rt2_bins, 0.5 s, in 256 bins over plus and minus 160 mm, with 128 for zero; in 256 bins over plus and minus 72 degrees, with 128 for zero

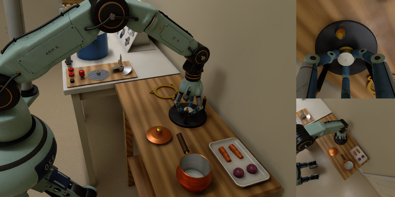R 538 259 32, 0 0 -100, -70 72 -1, 33, tips 0 -24 146, 22 12 146, -21 13 145. Camera 438 -534 626, -7 82 -57, 100 9 1

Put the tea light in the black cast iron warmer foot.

0 128 128 130 128 128 128 162 128 110 131 146 136 131 111 138 132
